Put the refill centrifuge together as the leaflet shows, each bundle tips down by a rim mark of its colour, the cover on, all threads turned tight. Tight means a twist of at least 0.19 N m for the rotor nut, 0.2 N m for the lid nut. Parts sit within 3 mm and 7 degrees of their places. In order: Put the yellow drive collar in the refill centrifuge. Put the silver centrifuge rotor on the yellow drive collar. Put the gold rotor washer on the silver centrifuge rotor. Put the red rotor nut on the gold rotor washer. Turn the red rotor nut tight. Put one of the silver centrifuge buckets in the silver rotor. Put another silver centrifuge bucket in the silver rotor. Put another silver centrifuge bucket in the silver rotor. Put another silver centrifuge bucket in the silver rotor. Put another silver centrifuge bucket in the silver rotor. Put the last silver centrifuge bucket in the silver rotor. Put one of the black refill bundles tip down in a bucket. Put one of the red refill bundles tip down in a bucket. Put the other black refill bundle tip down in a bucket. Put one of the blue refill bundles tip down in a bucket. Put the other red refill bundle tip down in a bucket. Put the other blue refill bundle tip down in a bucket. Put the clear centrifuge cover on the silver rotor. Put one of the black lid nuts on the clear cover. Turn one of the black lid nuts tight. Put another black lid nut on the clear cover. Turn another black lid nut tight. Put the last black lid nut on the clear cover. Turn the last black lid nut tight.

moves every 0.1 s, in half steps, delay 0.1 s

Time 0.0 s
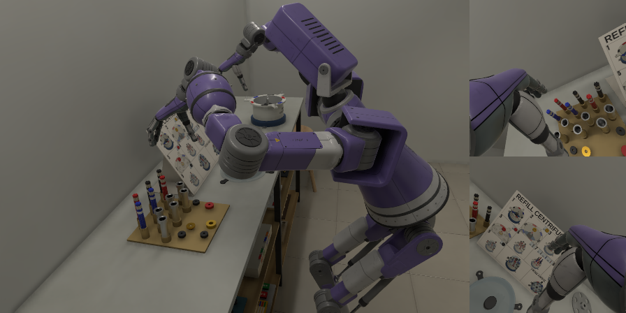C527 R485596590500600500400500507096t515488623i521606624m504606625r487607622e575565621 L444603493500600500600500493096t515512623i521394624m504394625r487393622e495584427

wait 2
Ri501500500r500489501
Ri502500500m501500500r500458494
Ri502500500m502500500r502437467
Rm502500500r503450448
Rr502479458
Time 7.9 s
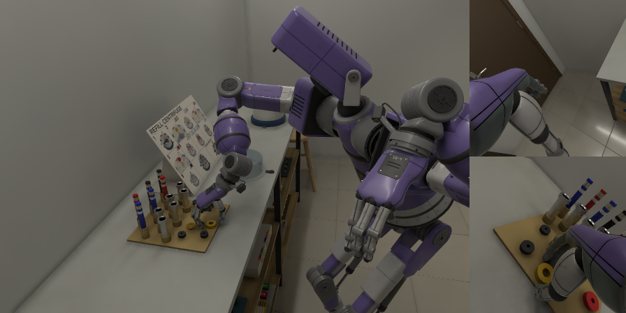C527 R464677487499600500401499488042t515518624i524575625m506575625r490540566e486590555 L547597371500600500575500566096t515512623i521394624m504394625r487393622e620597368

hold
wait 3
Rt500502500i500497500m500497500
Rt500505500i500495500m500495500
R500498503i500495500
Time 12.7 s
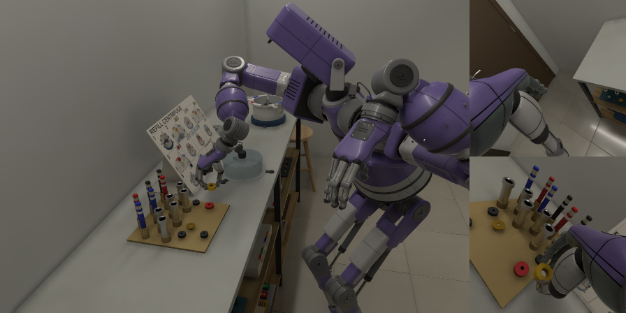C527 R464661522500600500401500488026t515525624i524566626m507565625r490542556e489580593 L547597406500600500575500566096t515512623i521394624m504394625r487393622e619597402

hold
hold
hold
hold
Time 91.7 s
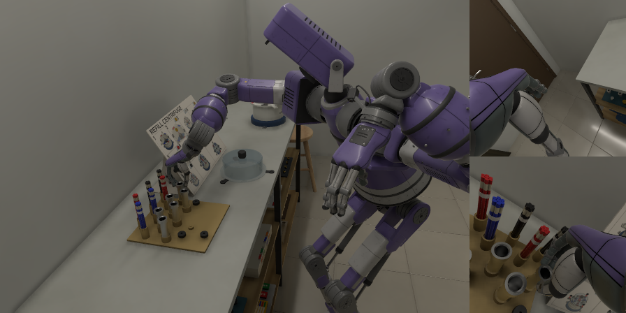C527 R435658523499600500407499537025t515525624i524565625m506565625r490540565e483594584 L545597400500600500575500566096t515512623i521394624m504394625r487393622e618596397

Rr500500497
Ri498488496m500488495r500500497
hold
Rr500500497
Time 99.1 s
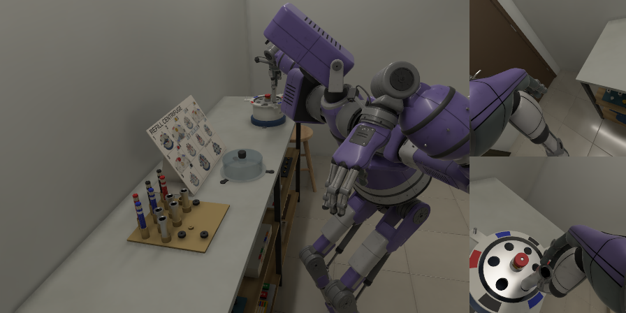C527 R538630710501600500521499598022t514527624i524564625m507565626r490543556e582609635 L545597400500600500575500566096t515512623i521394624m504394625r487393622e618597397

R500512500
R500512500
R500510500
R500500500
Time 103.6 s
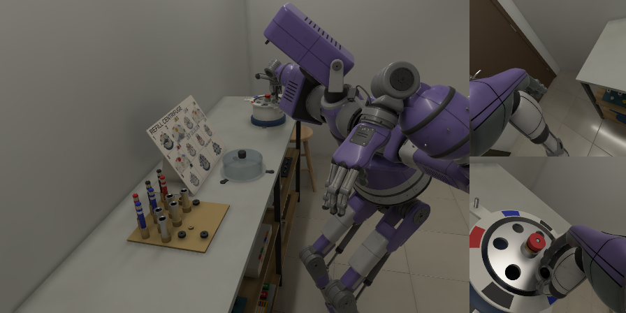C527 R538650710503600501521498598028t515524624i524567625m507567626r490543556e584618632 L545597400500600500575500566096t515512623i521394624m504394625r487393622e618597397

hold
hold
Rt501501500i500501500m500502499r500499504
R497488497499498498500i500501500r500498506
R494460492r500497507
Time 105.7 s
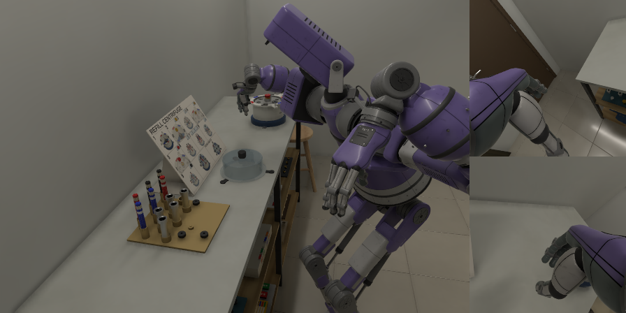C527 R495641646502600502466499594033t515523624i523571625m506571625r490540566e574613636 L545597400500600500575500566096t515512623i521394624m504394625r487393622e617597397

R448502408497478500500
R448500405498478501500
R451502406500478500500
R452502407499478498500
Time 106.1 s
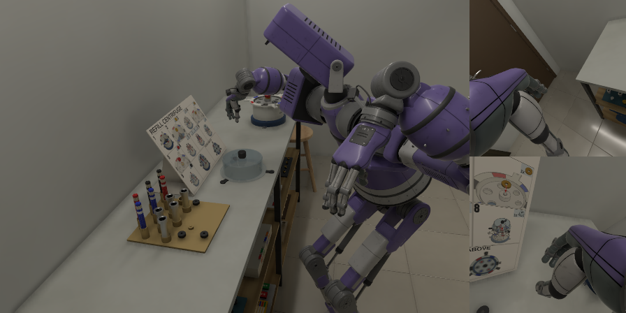C527 R484641626501600502451499587033t515523624i523571625m506571625r490540566e560611638 L545597400500600500575500566096t515512623i521394624m504394625r487393622e617597397

R454500406497478500500
R456500405498478501500
R457502403498478501500
R460502404498478501500
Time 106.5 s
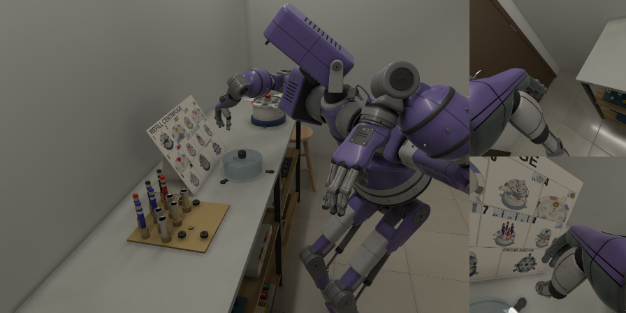C527 R474641605501600502437499578033t515523624i523571625m506571625r490540566e542605637 L545597400500600500575500566096t515512623i521394624m504394625r487393622e617597397

R461502405498478501500
R461500405498478501500
R463500404497478500500
R463502401499478498500
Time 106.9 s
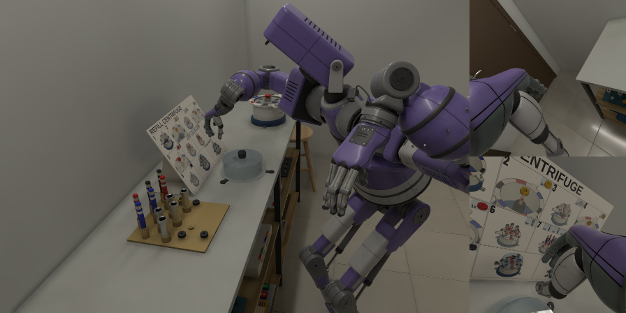C527 R465641584500600501425499566033t515523624i523571625m506571625r490540566e523598631 L545597400500600500575500566096t515512623i521394624m504394625r487393622e617597397

R466502401500478500500
R466500401498478501500e430478443
R467500400498478501500
R468502397498478501500
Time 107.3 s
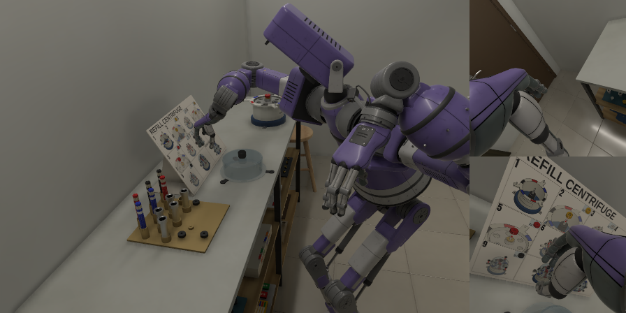C527 R457642562501600501415500553033t515523624i523571625m506571625r490540566e506591619 L545597400500600500575500566096t515512623i521394624m504394625r487393622e617597397

R469502402498478501500
R469502402498478501500
R470504400498478501500e454496424
R470508398498478501500e459502428
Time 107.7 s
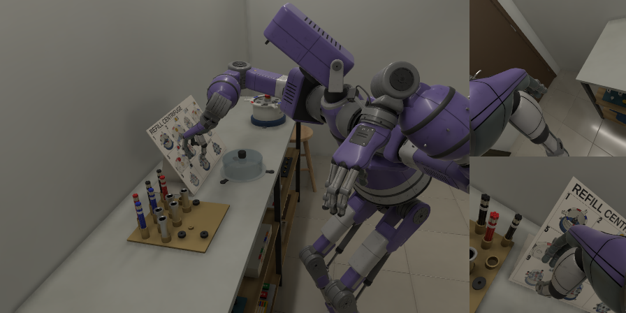C527 R450642540500600501408500538033t515523624i523571625m506571625r490540566e493586602 L545597400500600500575500566096t515512623i521394624m504394625r487393622e618597397

R470510400498478501500e465500425
R472514406498480501500e469506424
R479520424498484501500
R485528450498488501500
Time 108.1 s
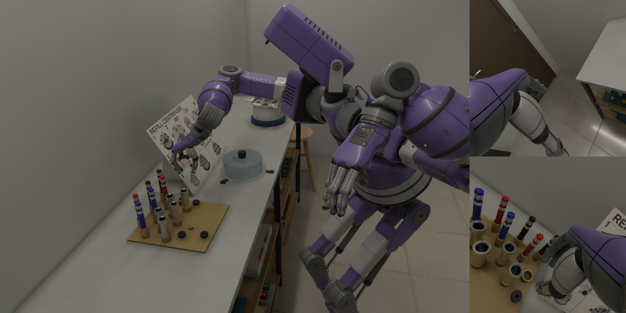C527 R444644518500600501403500523033t515523624i523571625m506571625r490540566e484587585 L545597400500600500575500566096t515512623i521394624m504394625r487393622e618597397

R491526476
R496512493498498501500
hold
hold
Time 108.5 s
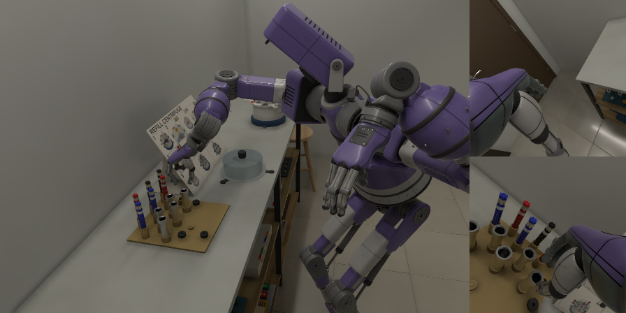C527 R441649511500600500402500517033t515523624i523571625m506571625r490540566e482589579 L545597400500600500575500566096t515512623i521394624m504394625r487393622e618597397

R497514503t500499500i500502500m500501500
R495526504
R495532504500502500500
R498530501t500499500
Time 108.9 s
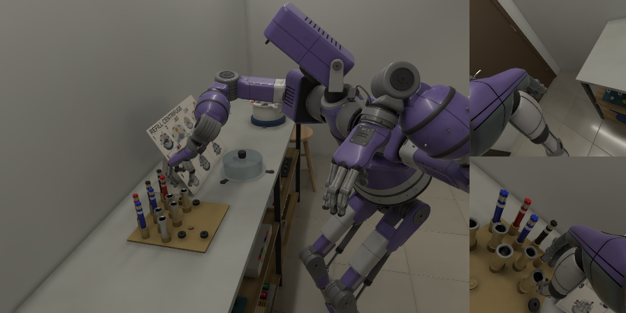C527 R441652511500600500401500517035t515522624i523572625m506572625r490540566e482590580 L545597400500600500575500566096t515512623i521394624m504394625r487393622e618597397

R500528500
R500524500
R500514500
hold
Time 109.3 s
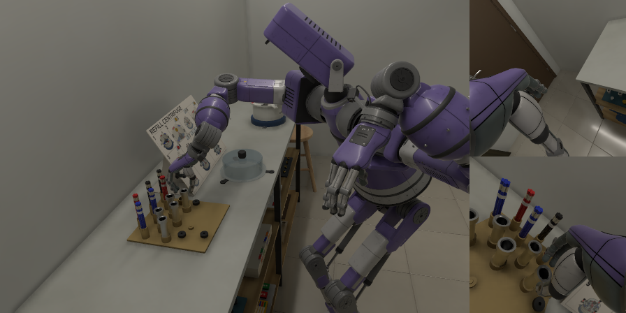C527 R441658511500600500402500518036t515522624i523573625m506572625r490540566e482593579 L545597400500600500575500566096t515512623i521394624m504394625r487393622e618597397

R500500500
hold
Rt500502500i500497500m500498500
Rt500504500i500495500m500495500
Rt500504500i500495500
Rt500504500i500495500m500495500
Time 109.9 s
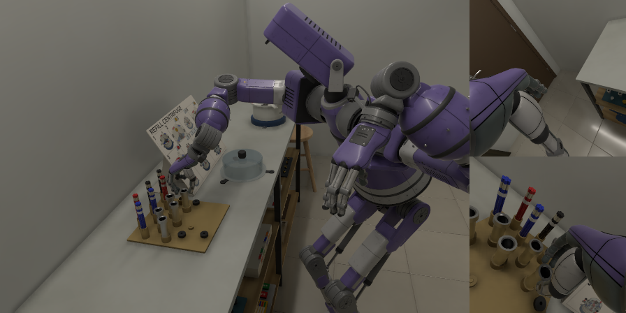C527 R441659511500600500402500518030t515524624i523569625m506569625r490540566e482593579 L545597400500600500575500566096t515512623i521394624m504394625r487393622e618597397

Rt500504500i500495500m500495500
Rt500499500i501500500m500495500
Rt500503499i500498499m500499499
Rt501513497i499494498m500496498r500500498
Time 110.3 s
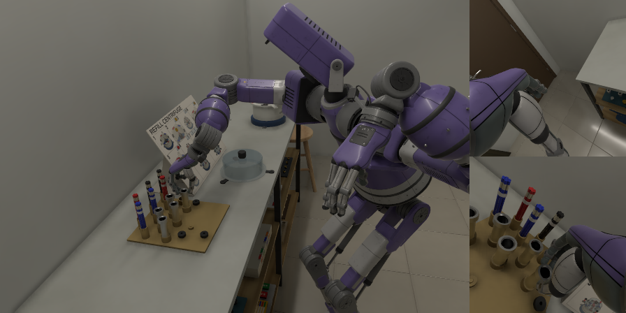C527 R441659511500600500402500518026t515524625i524566626m506565626r490540566e482593579 L545597400500600500575500566096t515512623i521394624m504394625r487393622e618597397

Rt501518496i499491498m500495498r500500497
Rt501514496i499493498m500495498
Rt501515496i499492498m500493498r500500497
Ri498491498m500493497r500500497
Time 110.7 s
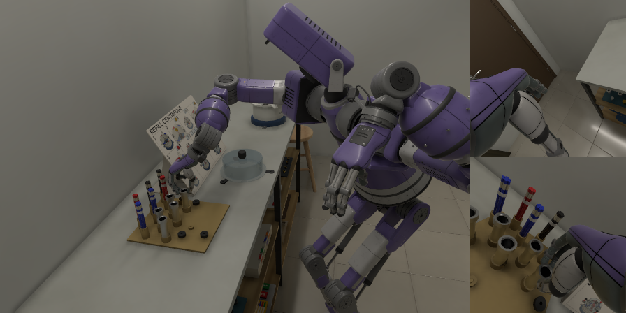C527 R441659511500600500402500518023t515527624i524566625m506565625r490540563e482593579 L545597400500600500575500566096t515512623i521394624m504394625r487393622e618597397

hold
Rt501515496m500493497r500500497
Rt501516495i499491497
R500494500t501517495i499490497m500493497r500501497
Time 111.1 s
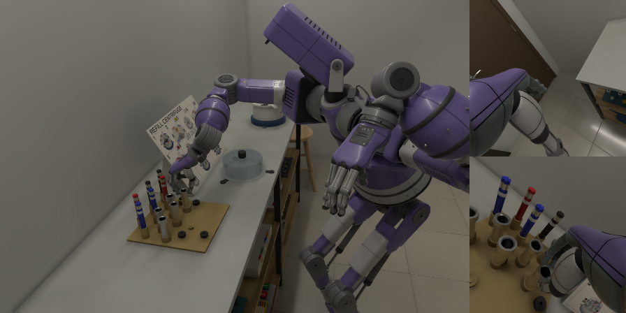C527 R441659511500600500402500518023t515527624i524566626m506565625r490541559e482593579 L545597400500600500575500566096t515512623i521394624m504394625r487393622e618597397

R500466500
R502438506t501518495m500492497r500501498e506474513
R513426531r500501499e515472537
R525434559500502500500r500501499
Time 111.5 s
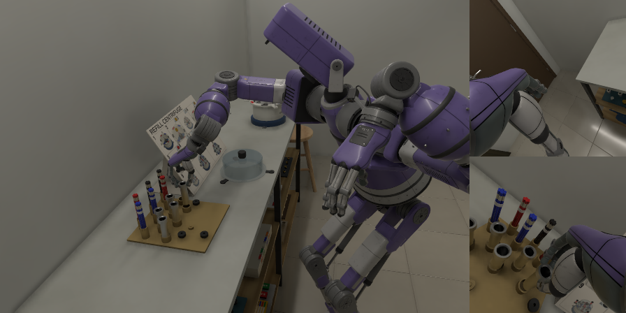C527 R441650512500600500402500518023t515527624i524565625m506565625r490542557e482590580 L545597400500600500575500566096t515512623i521394624m504394625r487393622e618597397

R534456583500504500500t502520494i498489497m499491497r500501499
R540480594499504498500t502521494
R543490599500504497500
R544492601502506499500m500491496
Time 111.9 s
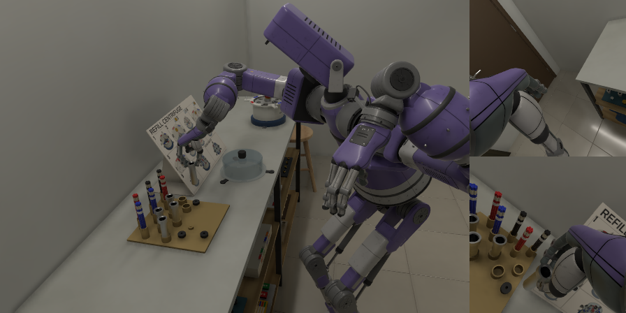C527 R449641531499600499402500520022t515527624i524565625m505565625r490543556e490586597 L545597400500600500575500566096t515512623i521394624m504394625r487393622e618597397

R543492599e565518589
R544492601502504499500e574528587
R542492602502506499500
R543492599
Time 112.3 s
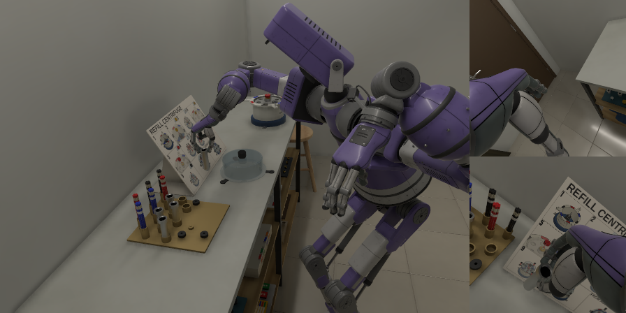C527 R459639553499600500403499524022t515527624i524565625m506565625r490543556e504590617 L545597400500600500575500566096t515512623i521394624m504394625r487393622e618597397

R543492599500504497500
R543492599500506497500
R544492601500506500500
R541492598500504500500
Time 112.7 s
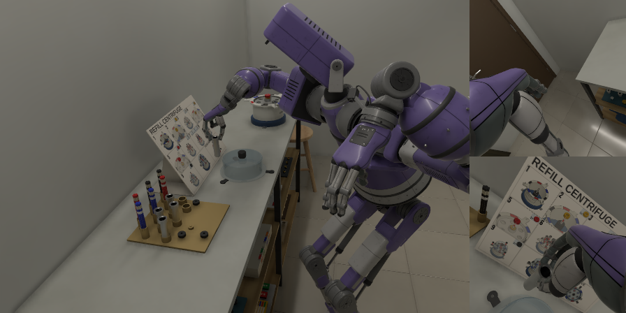C527 R468637575500600499404500527022t515527624i524565625m506565625r490543556e526598633 L545597400500600500575500566096t515512623i521394624m504394625r487393622e618597397

R543492599502504499500e613548524
R543492597502504499500
R541492598502504499500
R541490598500504500500
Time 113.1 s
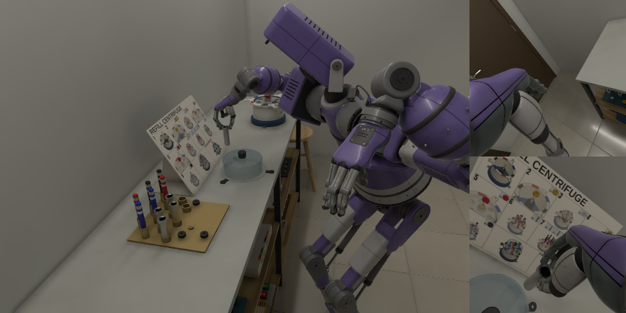C527 R478636596500600499405500530022t515527624i524565625m506565625r490543556e552610638 L545597400500600500575500566096t515512623i521394624m504394625r487393622e618597397

R542490602500506500500
R541490598502506499500e573528485
R541492598502504499500e566520482
R543492599502504499500e560520482
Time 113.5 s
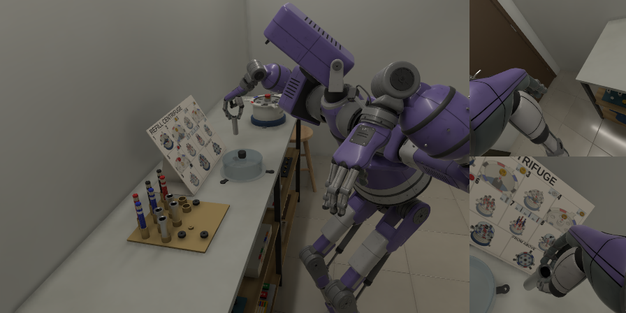C527 R487633619500600499406500534022t515527624i524565625m506565625r490543556e571619636 L545597400500600500575500566096t515512623i521394624m504394625r487393622e618597397

R543490599502504499500e544512485
R541490598500504500500
R541492598500506500500
R541492598
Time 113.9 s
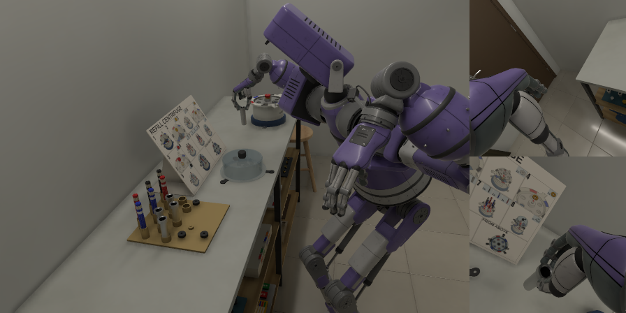C527 R496632640500600499407500536022t515527624i524565625m506565625r490543556e582622632 L545597400500600500575500566096t515512623i521394624m504394625r487393622e617597397

R543490599502504499500i498488496m500491497
R543490597503506500500
R541492598503506500500
R543492599502504499500
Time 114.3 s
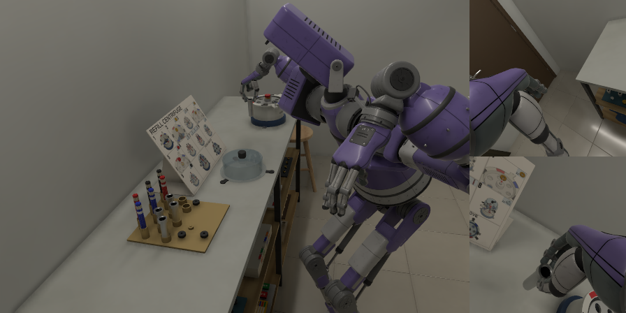C527 R506630662500600499408500540022t515527624i524565625m506565625r490543556e585622631 L545597400500600500575500566096t515512623i521394624m504394625r487393622e618597397

R541490598502504499500
R541490598502506499500
R541492598
R541492598503504500500
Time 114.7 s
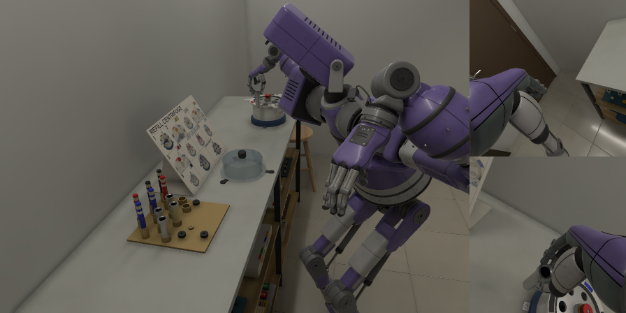C527 R515628684500600499410501543022t515527624i524565625m506564625r490543556e584618632 L545597400500600500575500566096t515512623i521394624m504394625r487393622e618597397

R540492596503506500500
R535498587
R523512563502504499500
R514522535
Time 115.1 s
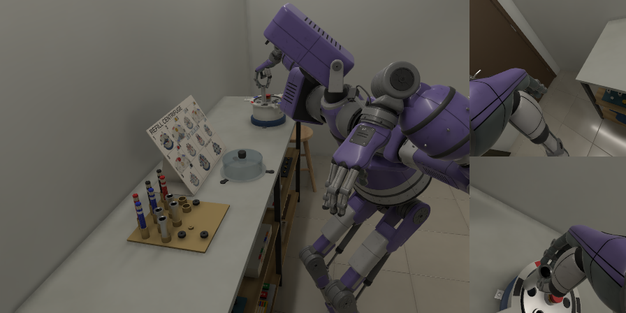C527 R524627704500600499411500545022t515527624i524565625m506564625r490543556e577610636 L545597400500600500575500566096t515512623i521394624m504394625r487393622e618597397

R505516516
hold
hold
hold
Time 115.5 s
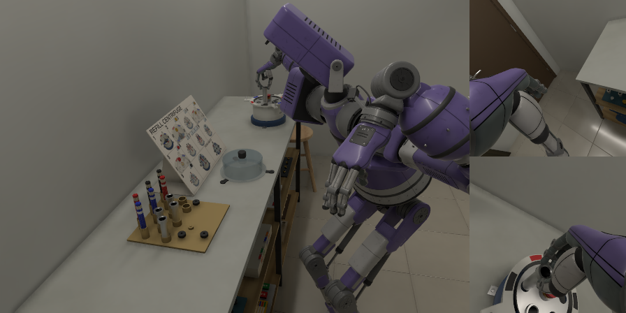C527 R525630707500600499411500546022t515527624i524565625m506564625r490543556e575609637 L545597400500600500575500566096t515512623i521394624m504394625r487393622e617597397

hold
R500506500
R500510500
R500510500
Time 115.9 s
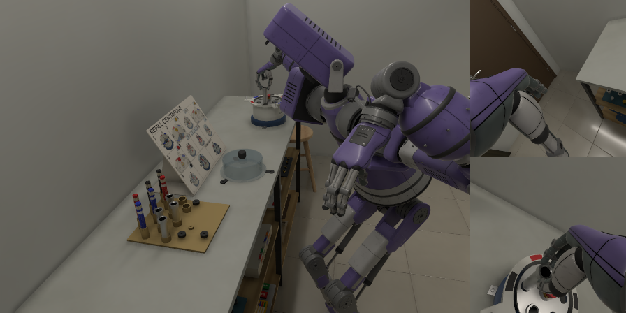C527 R525631707500600500411500546022t515527624i524565625m506564625r490543556e575610637 L545597400500600500575500566096t515512623i521394624m504394625r487393622e617597397

R500510500
R500512500
R500510500
R502506499
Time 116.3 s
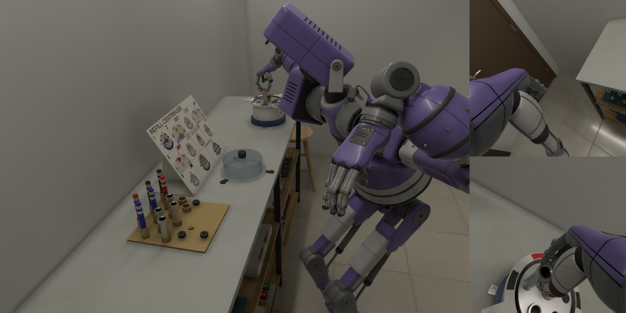C527 R525633707500600500411500546022t515527624i524565625m506564625r490543556e575611636 L545597400500600500575500566096t515512623i521394624m504394625r487393622e617597397

hold
hold
hold
R502522499500500503500
R503544500
